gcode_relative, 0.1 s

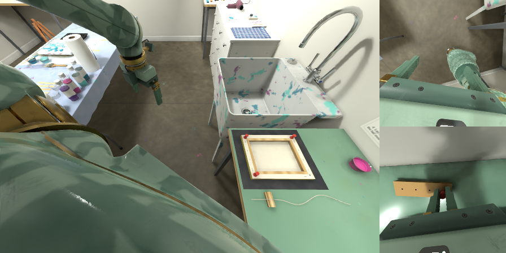R 262 -752 38, 12 -13 -98, -72 -69 0, 15. L 326 378 226, 0 0 -100, 0 -100 0, 110. Base. Head 35 57. Camera 117 39 560, 45 31 -84, 57 -82 0

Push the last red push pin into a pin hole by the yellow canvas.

T1 G91 G1 X2.9 Y2.2 Z15.4 A0.0 B0.0 C0.5 S0.0
